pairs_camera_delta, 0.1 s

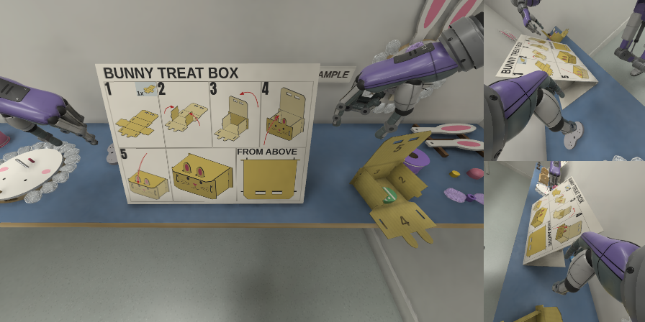R 220 -66 339, -1 67 74, -88 -35 30, 39, tips 15 9 124, 15 84 125, 6 43 74, -10 40 66. L -361 -43 388, -1 49 87, -100 3 -2, 40, tips 15 -9 124, 15 -85 125, 6 -44 75, -10 -40 66. Base. Head 1 49. Camera 398, 0 -66 -75

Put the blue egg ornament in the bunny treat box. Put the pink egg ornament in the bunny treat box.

R: position x=+8 y=-34 z=+35 rotation rx=-0.4 ry=-0.8 rz=-0.6 grip=+1 thumb thumb_x=+0 thumb_y=+0 thumb_z=+0 index index_x=+0 index_y=+0 index_z=+0 middle middle_x=+0 middle_y=+0 middle_z=+0 ring ring_x=+0 ring_y=+0 ring_z=+0 | L: position x=+5 y=-34 z=+40 rotation rx=+0.1 ry=+0.6 rz=+0.7 grip=-1 thumb thumb_x=+0 thumb_y=+0 thumb_z=+0 index index_x=+0 index_y=+0 index_z=+0 middle middle_x=+1 middle_y=+0 middle_z=-1 ring ring_x=+0 ring_y=+0 ring_z=+0 | base forward=+0 left=+0 turn_left=+0.0
